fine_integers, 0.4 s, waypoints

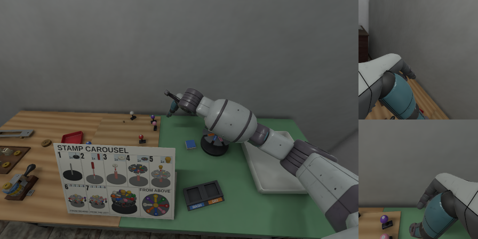R 785 -110 131, 24 46 -85, 86 -50 -3, 23, tips 21 28 153, 22 88 155, 9 54 93. L 536 504 559, 54 -55 -64, -69 -72 5, 83, tips 21 14 152, 22 -126 154, 8 -54 93. Base. Head -13 45. Camera 177 -18 678, 69 -16 -71, -22 -97 0
78545,-10952,13101,-24075,-13739,-6534,2275,2107,2792,15317,2230,8787,15494,880,5428,9323,53636,50430,55883,23908,-9263,10918,8320,2139,1374,15186,2179,-12552,15407,818,-5420,9345,0,0,0,-2258,7856

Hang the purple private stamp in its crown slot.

83028,-3057,10931,-23632,-15089,-5709,2304,2125,2821,15318,2166,8786,15486,803,5386,9313,53645,50435,55881,23881,-9263,10937,8365,2133,1348,15194,2161,-12950,15255,816,-5418,9332,9,9,2,-2252,7860
